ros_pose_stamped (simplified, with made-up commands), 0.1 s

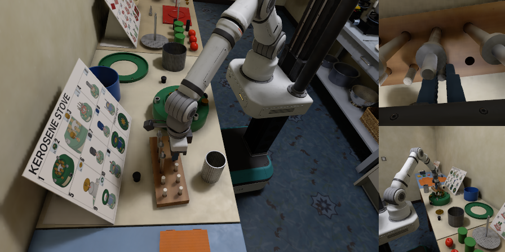R 536 393 55, 0 0 -100, -9 -100 0, 10. Base. Camera 683 846 722, -25 -63 -73, -96 23 13
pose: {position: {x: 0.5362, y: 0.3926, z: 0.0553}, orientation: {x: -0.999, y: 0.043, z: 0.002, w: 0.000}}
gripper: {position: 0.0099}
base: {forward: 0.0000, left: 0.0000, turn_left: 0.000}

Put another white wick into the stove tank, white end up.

pose: {position: {x: 0.5363, y: 0.3926, z: 0.0645}, orientation: {x: -0.999, y: 0.043, z: 0.002, w: 0.000}}
gripper: {position: 0.0001}
